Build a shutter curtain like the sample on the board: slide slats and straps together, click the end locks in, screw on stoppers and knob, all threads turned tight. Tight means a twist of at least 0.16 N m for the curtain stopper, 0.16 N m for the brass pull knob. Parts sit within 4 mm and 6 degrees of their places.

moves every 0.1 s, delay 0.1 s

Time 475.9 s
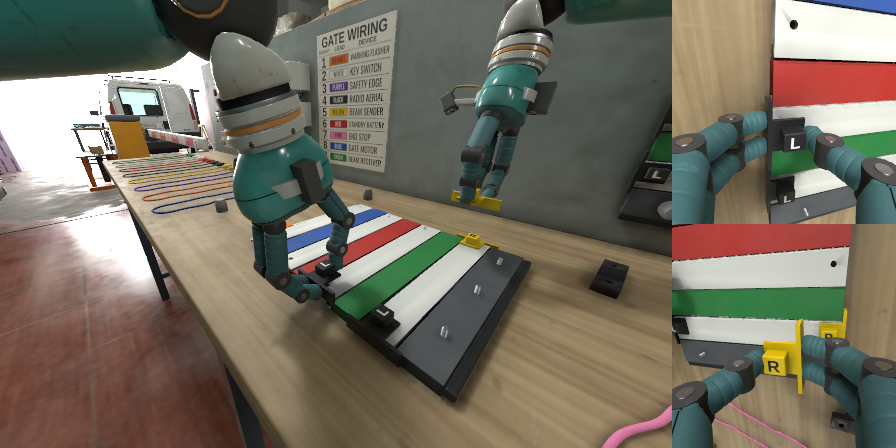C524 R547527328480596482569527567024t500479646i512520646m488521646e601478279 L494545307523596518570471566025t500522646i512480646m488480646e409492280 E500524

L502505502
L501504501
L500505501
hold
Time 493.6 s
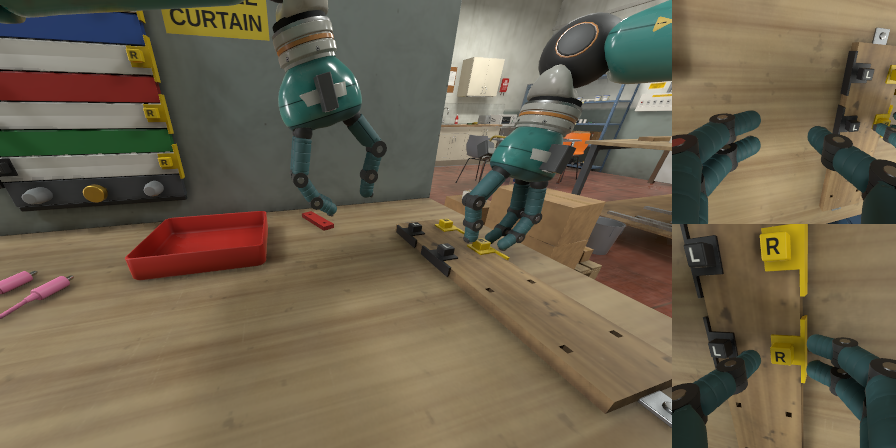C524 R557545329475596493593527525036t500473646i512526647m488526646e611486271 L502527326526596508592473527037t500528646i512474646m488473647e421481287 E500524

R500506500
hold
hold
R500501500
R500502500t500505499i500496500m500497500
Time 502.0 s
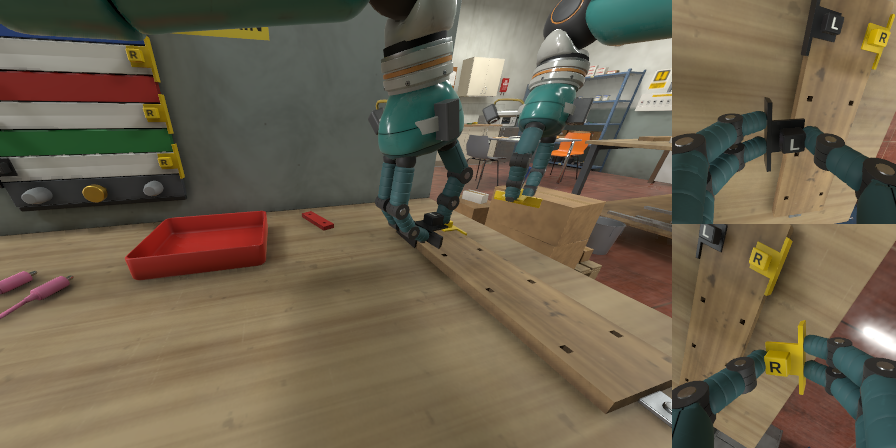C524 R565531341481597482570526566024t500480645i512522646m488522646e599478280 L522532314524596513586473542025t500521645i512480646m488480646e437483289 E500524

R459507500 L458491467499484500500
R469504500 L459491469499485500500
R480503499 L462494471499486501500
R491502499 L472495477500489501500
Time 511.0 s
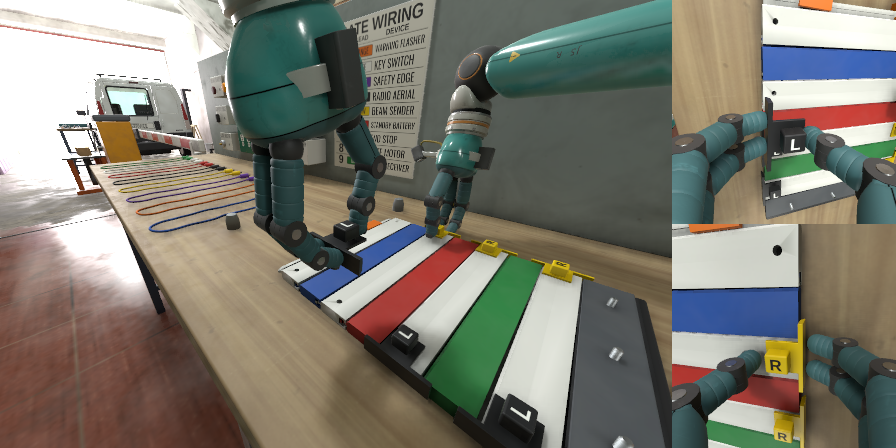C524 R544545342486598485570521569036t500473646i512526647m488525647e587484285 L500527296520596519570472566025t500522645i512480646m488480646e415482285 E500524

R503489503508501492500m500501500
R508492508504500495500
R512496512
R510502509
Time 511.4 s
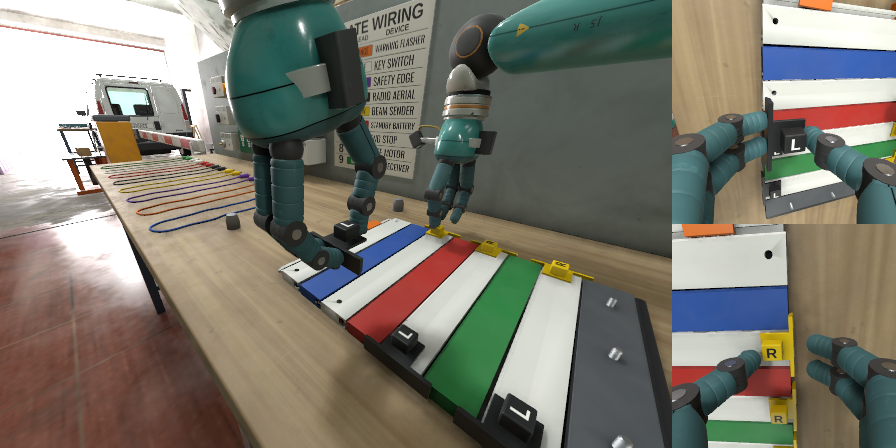C524 R547541345495600494571507570036t500473646i512526647m488526647e588481285 L500527297520596519570472566025t500522645i512480646m488480646e415483285 E500524

R505506504
R501509501
R500511500
R500515500
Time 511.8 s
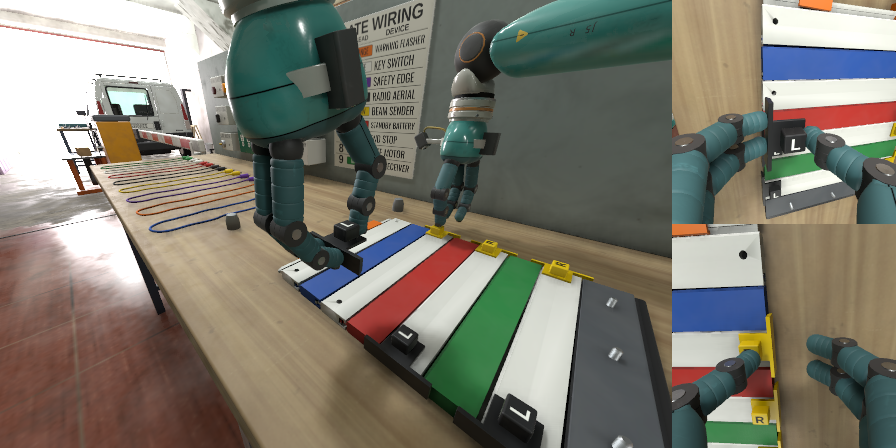C524 R549543347495600494571508570036t500473645i512526647m488526647e587482286 L500527297520596520570472566025t500522645i512480646m488480646e415483285 E500524

R501517501
R501518501t500500501
hold
hold
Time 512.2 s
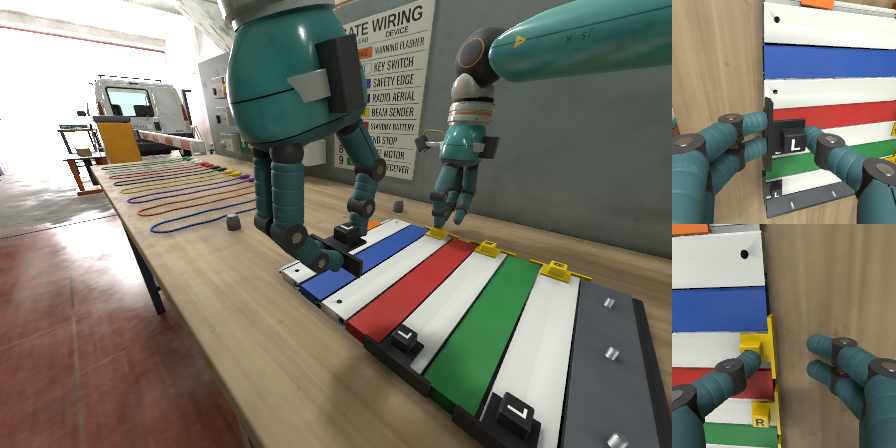C524 R549543347493600493571509570036t500473644i512526647m488526647e587483286 L500528297520596519570472566025t500522645i512480646m488480646e415483285 E500524

hold
R501507501t500499503 L502507502
R501498501i500501500 L504515502500499500500
R501488501 L505522502
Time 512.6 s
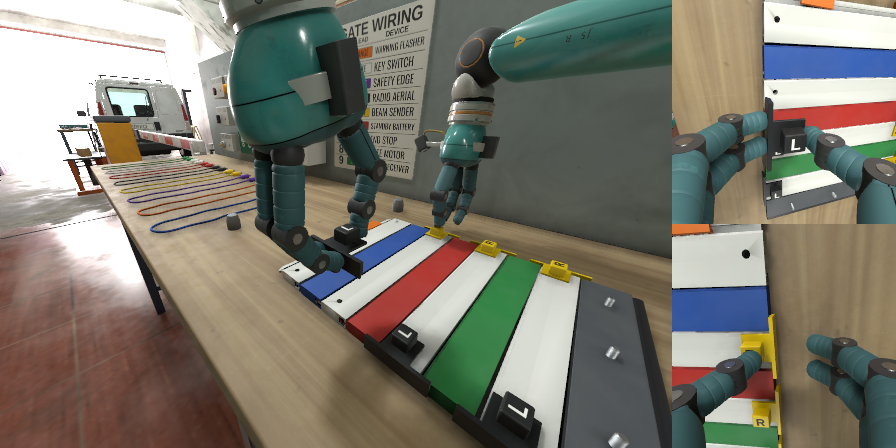C524 R549542347494600493571509570036t500473646i512526647m488526647e587482286 L500531296519596519570473566025t500522645i512480646m488480646e416485285 E500524

R501478499502502499500t500499501 L505524501500499500500
R504474495499512502500t500500499 L504521500
R508479491495522506500 L503515499
R510483489494526509500 L502509499
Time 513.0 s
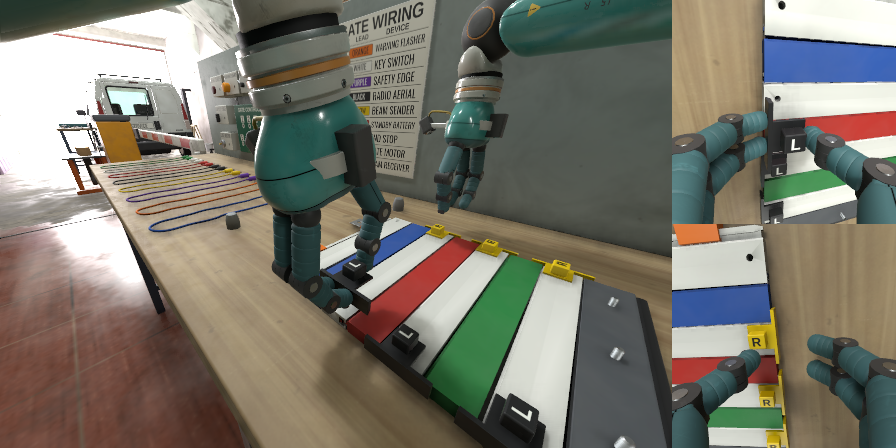C524 R550534345491599493579511560037t500472646i512527647m488526647e592478284 L502539297519596519569473567025t500522645i512480646m488480646e417490284 E500524

R510485489495525509500
R507488491496519507500
R504492494497513505500
R502497498499507503500
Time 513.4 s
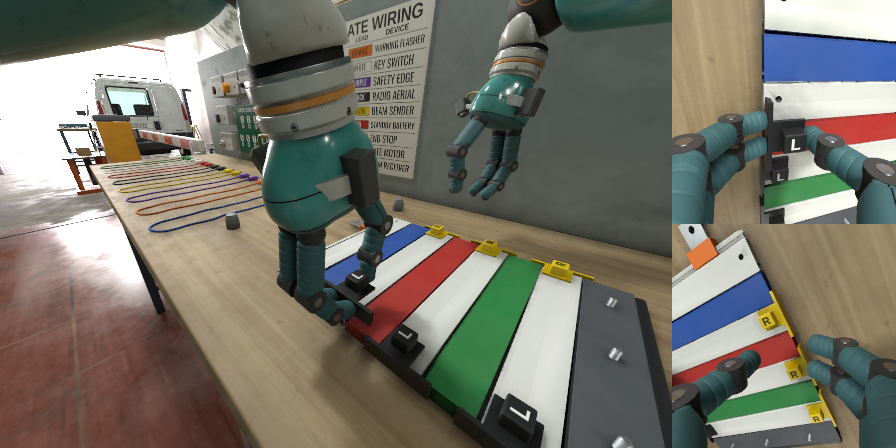C524 R554527341476597492592526529037t500472646i512527647m488526647e600478280 L502541296519596519569473567025t500522645i512480646m488480646e417491284 E500524

L500501501
R500501500
hold
hold
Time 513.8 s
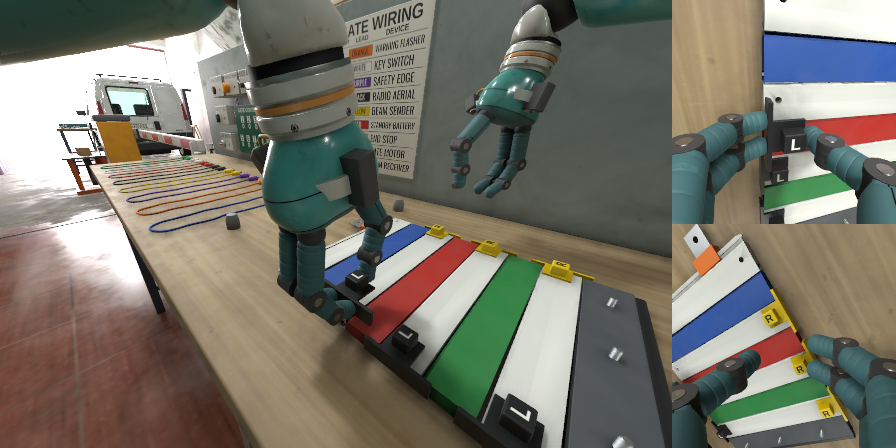C524 R554527340475596492593527527037t500472646i512527647m488526647e601478279 L502541297519596519569473567025t500522645i512480646m488480646e417491284 E500524

hold
hold
R500502500 L501501499
hold
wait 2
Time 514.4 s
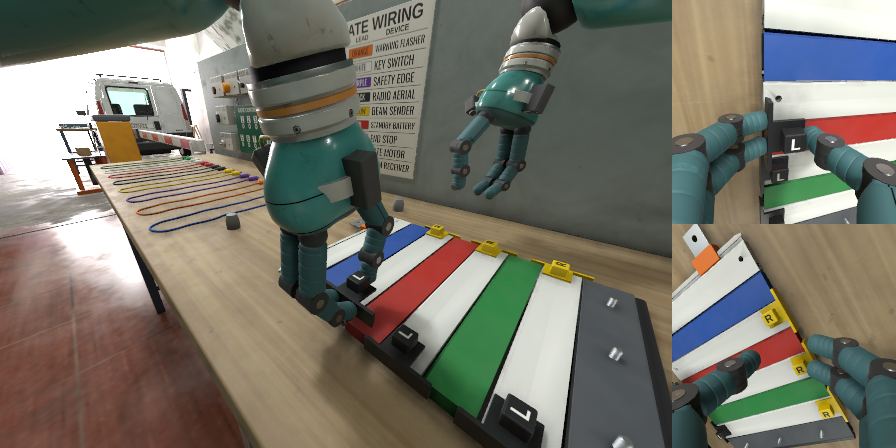C524 R554527340475596492593527527037t500472646i512527647m488526647e601478279 L503541296519596519569473567025t500522645i512480646m488480646e417491284 E500524

L493504504499499499500
L487507508498499497500
L487509508499500497500
L491510505500500498500
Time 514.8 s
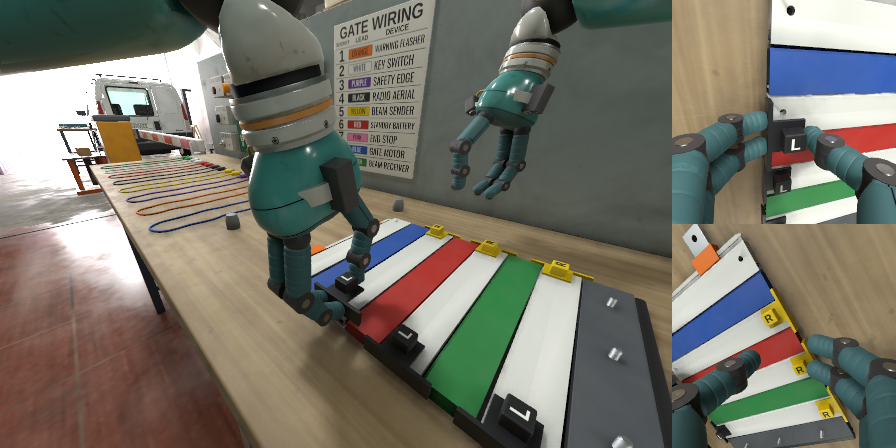C524 R554527340475596492593527527037t500472646i512527647m488526647e601478279 L499543299522596518568472568025t500522645i512480646m488480646e412492282 E500524

L497508503500500499500
L501506503
L502505502
L501505500
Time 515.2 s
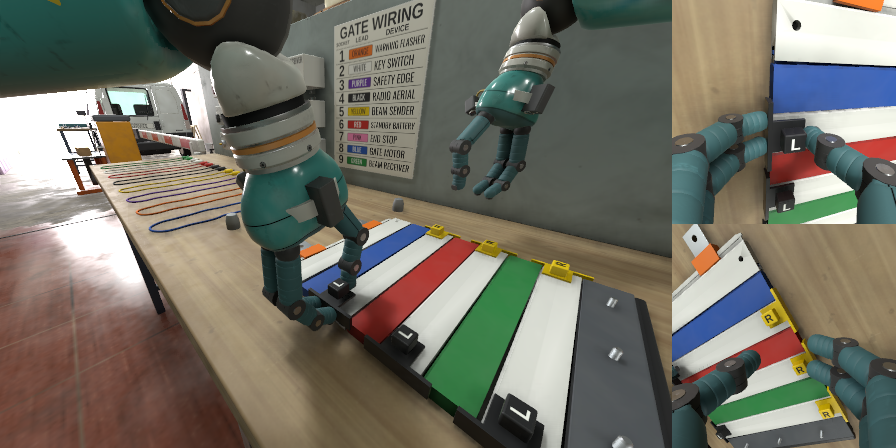C524 R554527340475596492593527527037t500472646i512527647m488526647e601478279 L498547300523596518568471568025t500522645i512480646m488480646e411494281 E500524

L500504500
hold
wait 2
Lt500493498i500505498m500506498
Lt500501500i500501500m500501500
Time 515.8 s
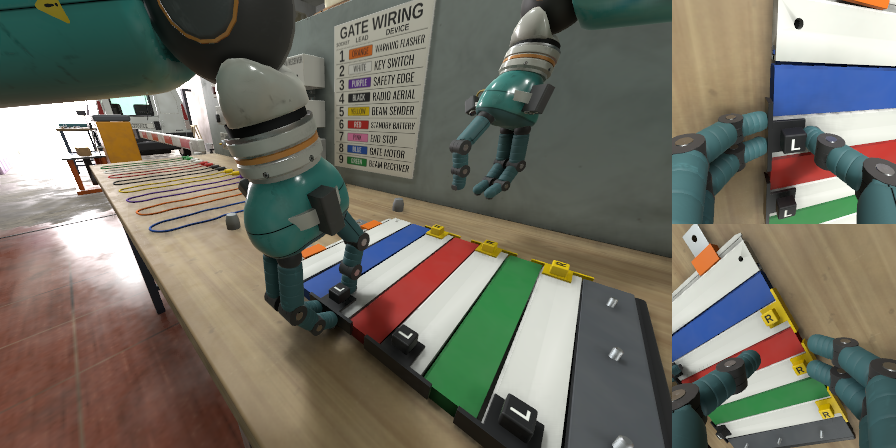C524 R554527340475596492593527527037t500472646i512527647m488526647e601478279 L498547300523596518568471568025t500522645i512480646m488480646e411495281 E500524

Lt500501500i500499500m500498500
Lt500502500i500497500m500497500
Lt500503500i500496500m500496500
hold
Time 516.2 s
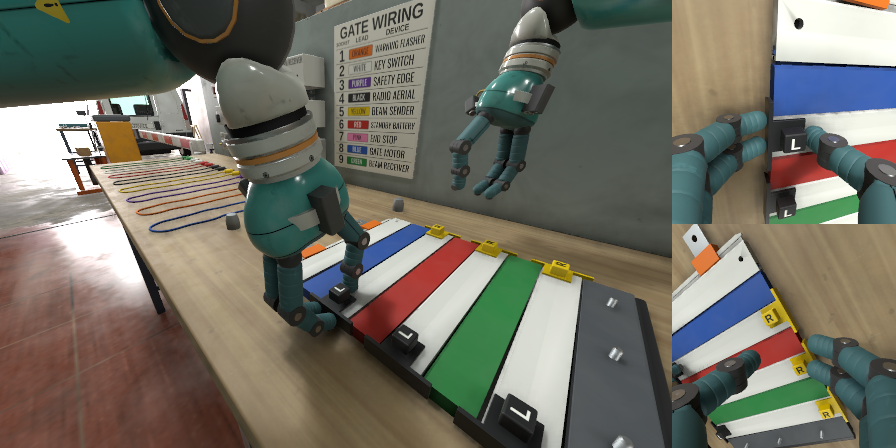C524 R554527340475596492593527527037t500472646i512527647m488526647e601478279 L498547300523596518568471568031t500525646i512477646m488477646e411495281 E500524

hold
Lm500498500
L500497500498500503500i500499501
L501493500494500507500
L502490501492500511500i500499500
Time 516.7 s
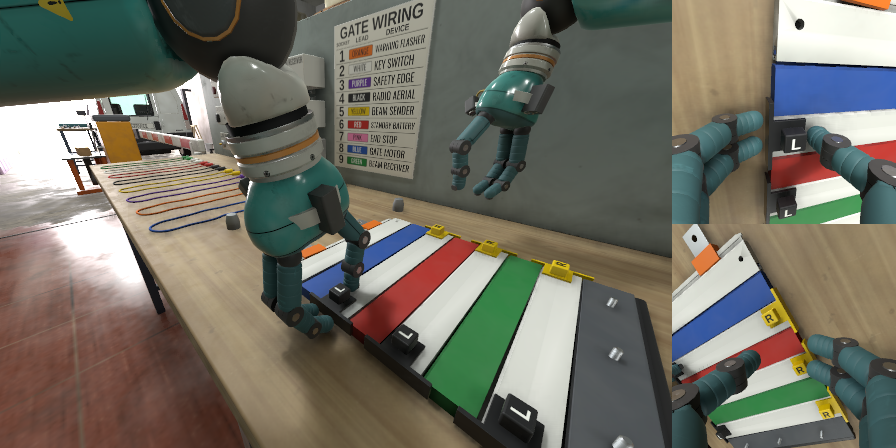C524 R554527340475596492593527527037t500472646i512527647m488526647e601478279 L498547300520597516568475569035t500527646i512475646m488475646e414493282 E500524

L501489500491500512500i500499500
L498490496493500510500
L492493490
L490497489
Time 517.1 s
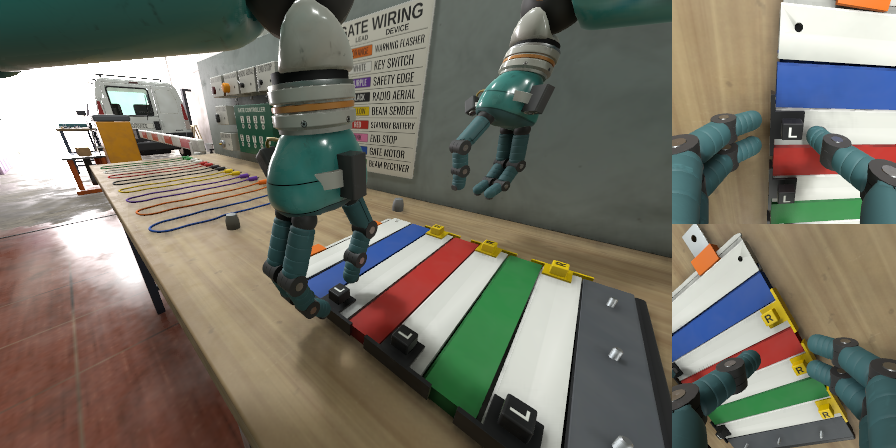C524 R554527340475596492593527527037t500472646i512527647m488526647e601478279 L497542299505600505571493570036t500527646i512474646m488474646e420488285 E500524

L492501492
L496505495
L499508498
L499510499
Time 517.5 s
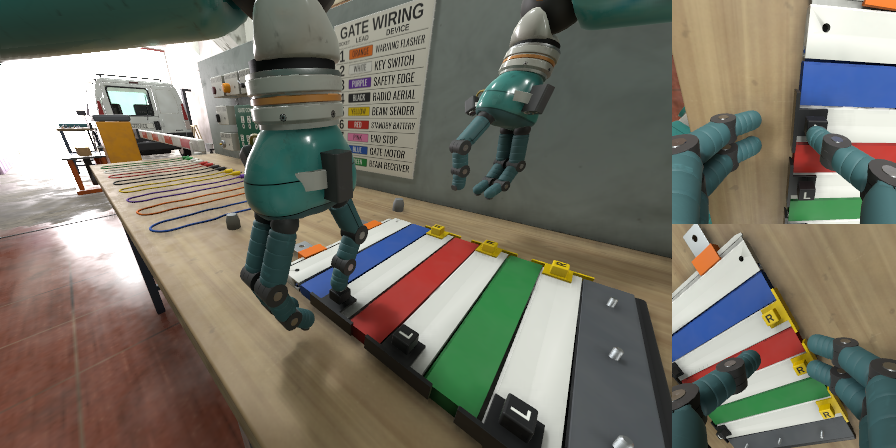C524 R554527340475596492593527527037t500472646i512527647m488526647e601478279 L495542296505600505571493570036t500527645i512474647m488474646e418489285 E500524

L499513499
L499515499t500501501
hold
Lt500503502
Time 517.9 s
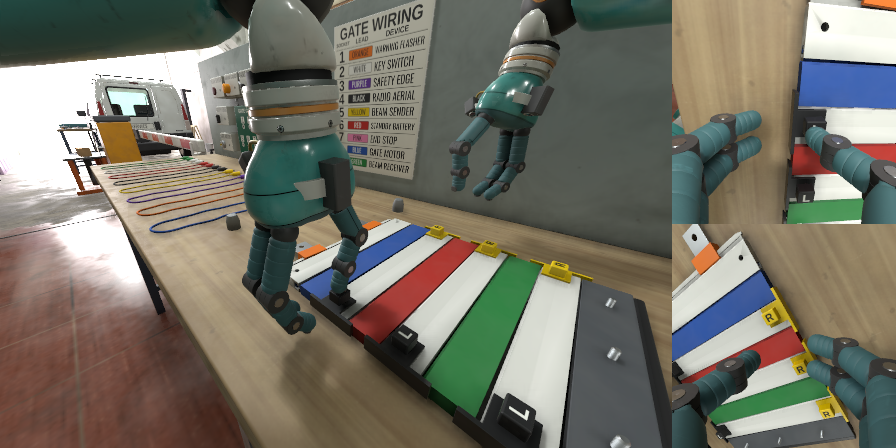C524 R554528340475596492593527527037t500472646i512527647m488526647e601478279 L495544296507600507570490570034t500525644i512474647m488474646e417489285 E500524

hold
Lt500504503
R504498498 L498508499
R510499493 L498499499496500503500
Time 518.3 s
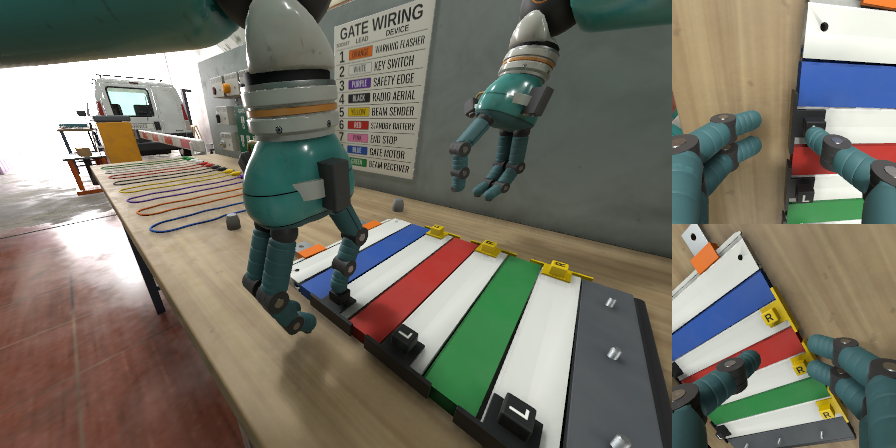C524 R554528340475596492593526527037t500472646i512527647m488526647e602478279 L495543296507600507570490570035t500526645i512474647m488474646e417489285 E500524

R518499486 L500490500t500504503m500499500
R525498479 L503482503499501501500
R530498474 L510482508501504500500t500500499
R532500471 L518491516502508498500t500498498
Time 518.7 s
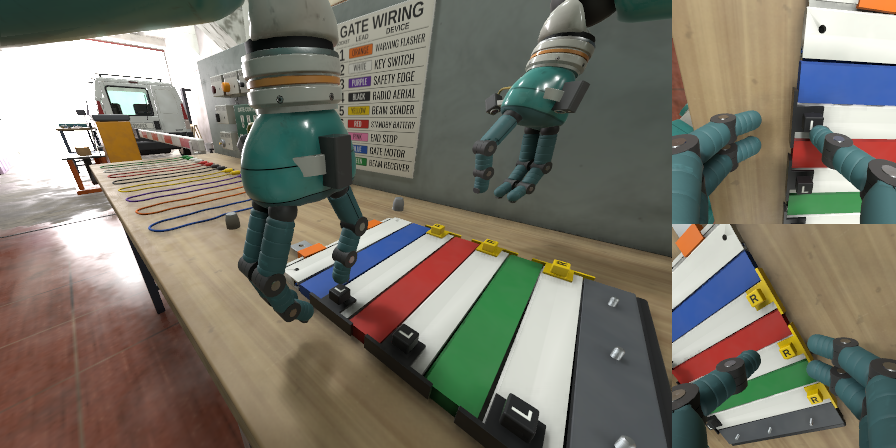C524 R564527331475596493593526527037t500472646i512527647m488526647e613477270 L496537297506600505572492569039t500530647i512474647m488474646e419485286 E500524

R532501472 L527497525502511497500
R530501475 L534498532503514495500
R524500480 L537498535504516494500
R516501485 L537498536504516494500
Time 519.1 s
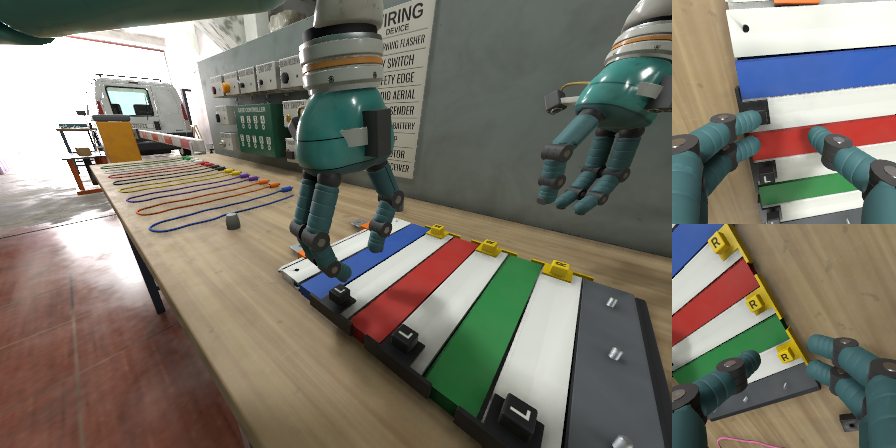C524 R576527321475596493593526527037t500472646i512527647m488526647e624475258 L508536308512599507582486555037t500528645i512474647m488473646e430484288 E500524

R509501492 L536498535503516494500
L534499533503515494500
L528499528503512494500
R500500500 L520499520502508496500
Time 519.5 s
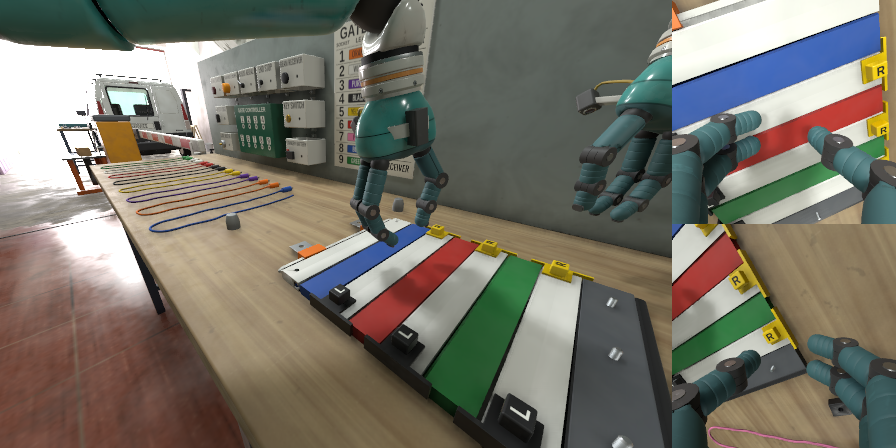C524 R579527318475596492593526527037t500472646i512527647m488526647e626474256 L523535323522597507591477534037t500528645i512474647m488473646e444484289 E500524

L512499511501505497500
L505500504
hold
hold
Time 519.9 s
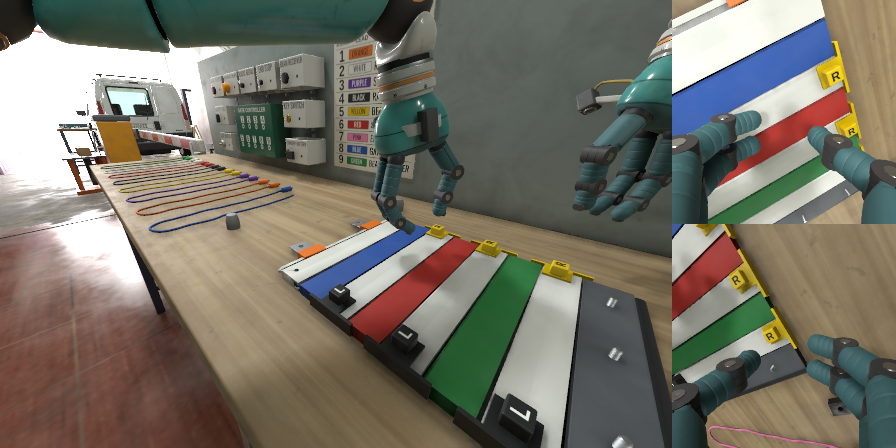C524 R579527318475596492593526527037t500472646i512527647m488526647e626474256 L528535328526596506592474528037t500528645i512474647m488473646e448483289 E500524

B499499499
B495496493
B488491481
B480485466
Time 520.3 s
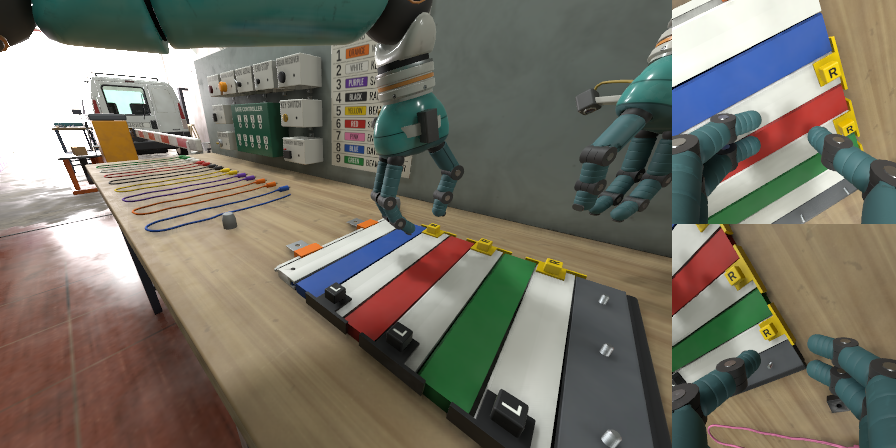C524 R579527318475596492593526527037t500472646i512527647m488526647e627474255 L528535328526596506592473528037t500528645i512474647m488473646e448483288 E500524

B471479454
B464474444
B460471437
B457470432
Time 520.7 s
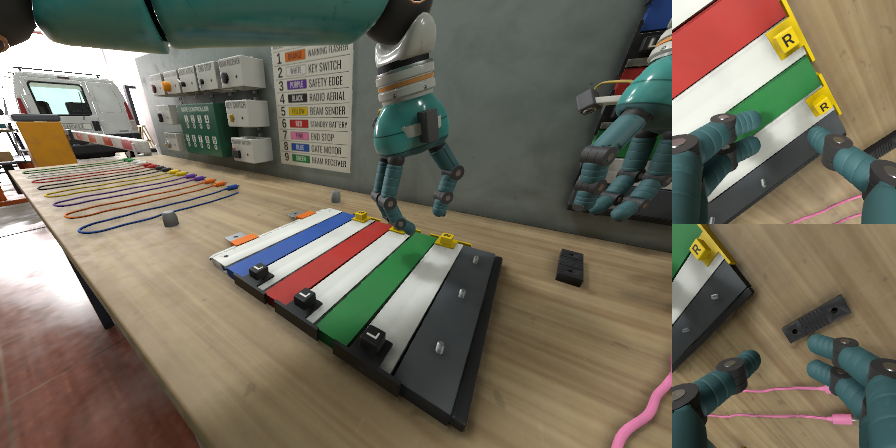C524 R579527318475596492593526527037t500472646i512527647m488526647e626474256 L528535328526596506592474528037t500528645i512474647m488473646e447483289 E500524

B456470431
B457470433
B460472437
B464475444
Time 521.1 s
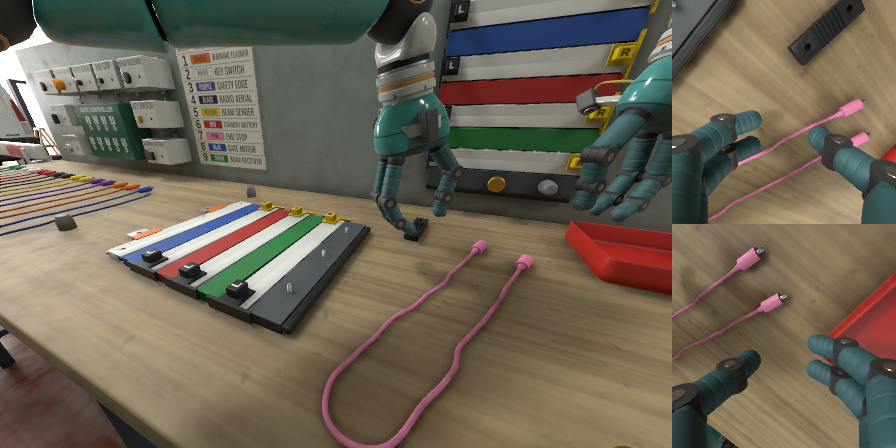C524 R579527318474596492593527527037t500472646i512527647m488526647e626474256 L528535328525597507592474528037t500528645i512474647m488473646e447483289 E500524

B471480454
B479485466
B488490479
L498501502500500500500 B496496491
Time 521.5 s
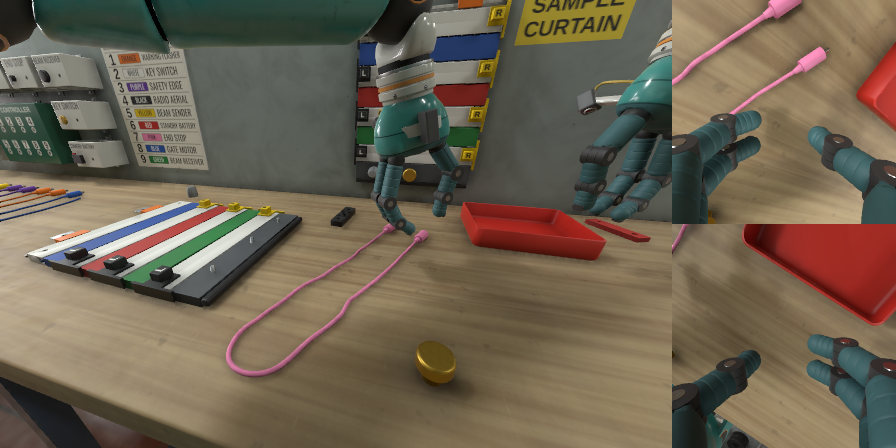C524 R579527318474596493593527527037t500472646i512527647m488526647e626475257 L528535328525597507592474528037t500528645i512474647m488473646e447484289 E500524

B502497495
B505493491
B508487483
B510481475
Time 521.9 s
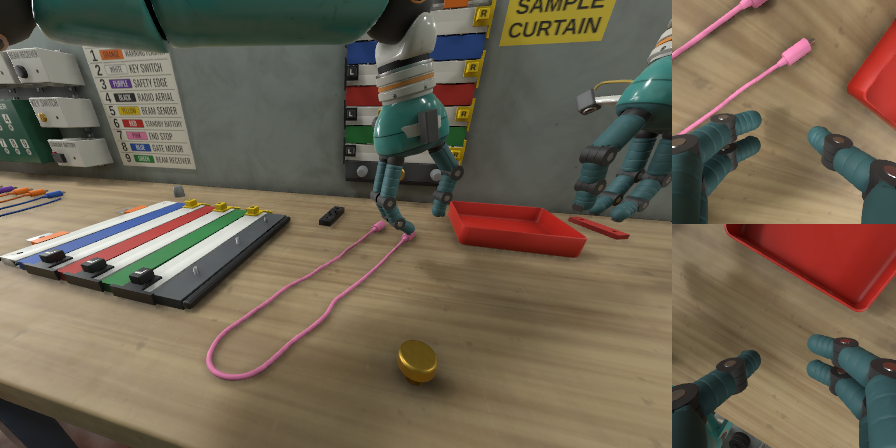C524 R579527318475597492593526527037t500472646i512527647m488526647e625474257 L528535328525596507592474528037t500528645i512474647m488473646e446483288 E500524

B513476469
B515472464
B516469459
B518467456
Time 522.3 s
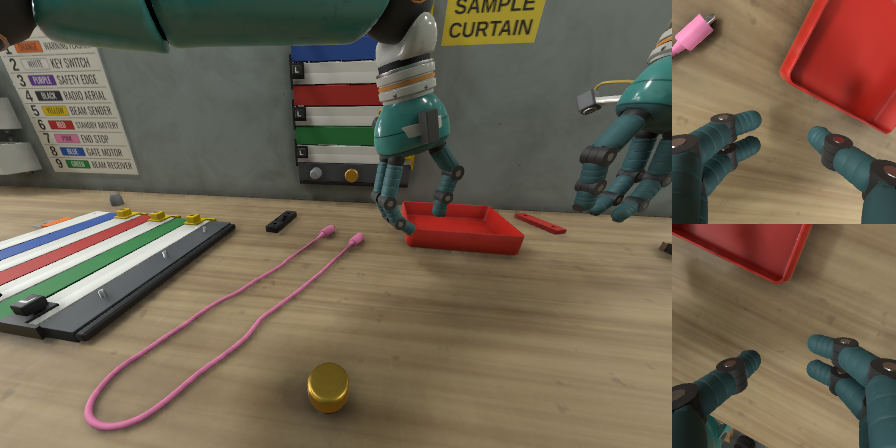C524 R579527318475596492593526527037t500472646i512527647m488526647e624474257 L528535328525597507592474528037t500528645i512474647m488473646e444483287 E500524

B519465454
B519463452
B519463451
B519464452
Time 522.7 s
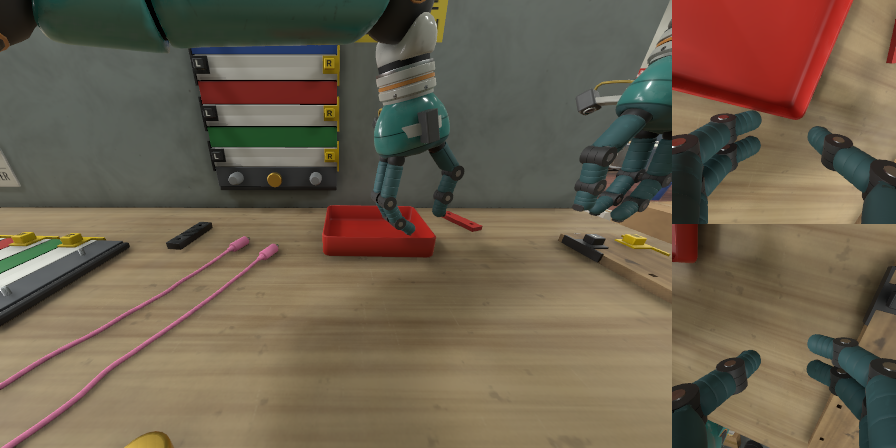C524 R579527318475596492593526527037t500472646i512527647m488526647e626474256 L528535328525597507593474528037t500528645i512474647m488473646e447483289 E500524

B519465453
B518467456
B516470460
B514474465
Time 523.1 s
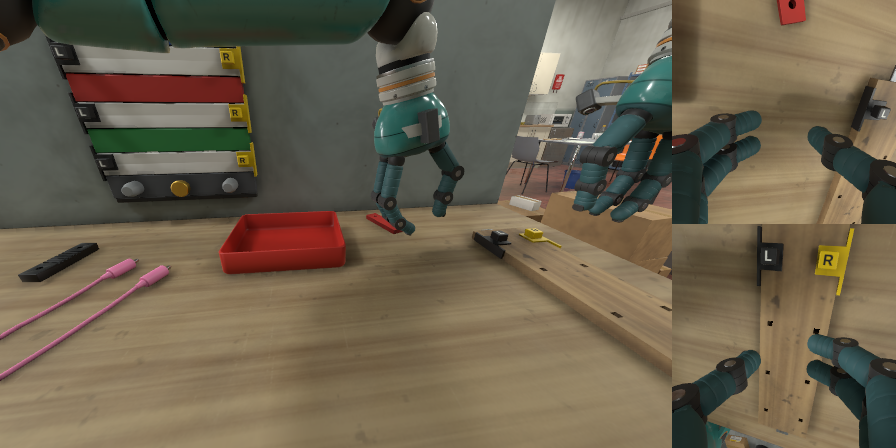C524 R579527318475596492593527527037t500472646i512527647m488526647e624474257 L528535328525597507593474528037t500528645i512474647m488473646e445483287 E500524

B513477470
B510482475
R499500500 B507487482
B505492489
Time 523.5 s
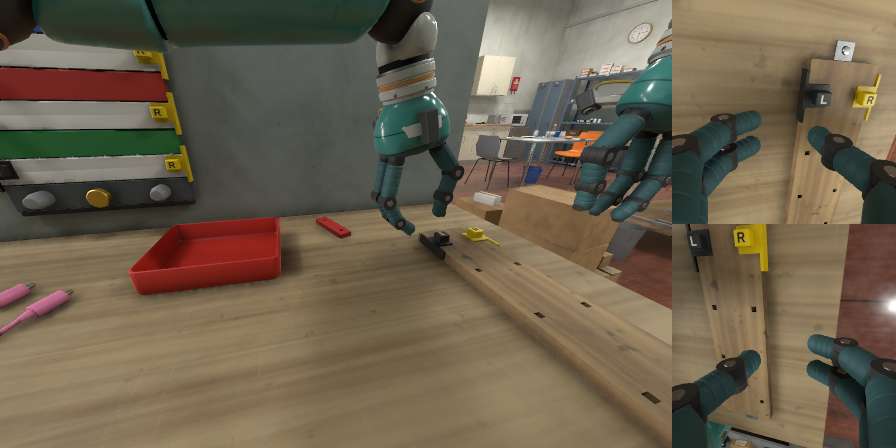C524 R579527318474596492593527527037t500472646i512527647m488526647e626474256 L528535328525597507593474528037t500528645i512474647m488473646e447483288 E500524

hold
hold
hold
hold
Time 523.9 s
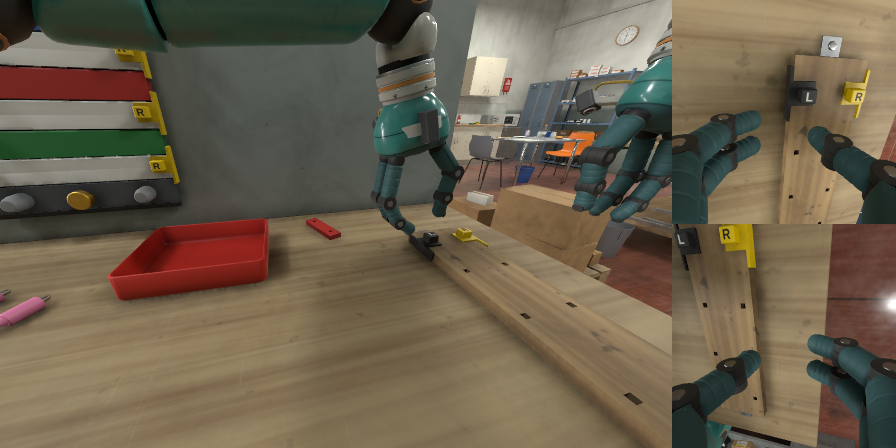C524 R579527318475596492593526527037t500472646i512527647m488526647e626474256 L528535328525597507592474528037t500528645i512474647m488473646e448483289 E500524

hold
hold
hold
R500500501 L501500501
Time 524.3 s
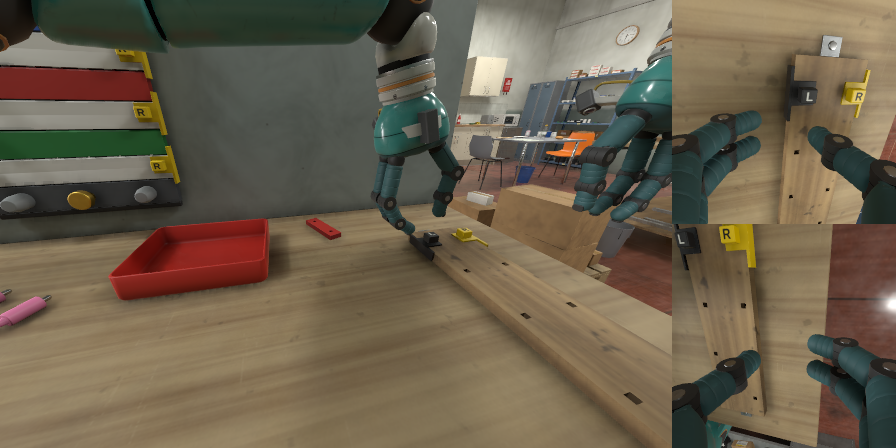C524 R579527318475596492593526527037t500472646i512527647m488526647e626474256 L528535328525597507592474528037t500528645i512474647m488473646e447483289 E500524

R502500508 L507500508
R504500516 L513499515501501500500
R507500526 L514499517
R509500534 L512499515
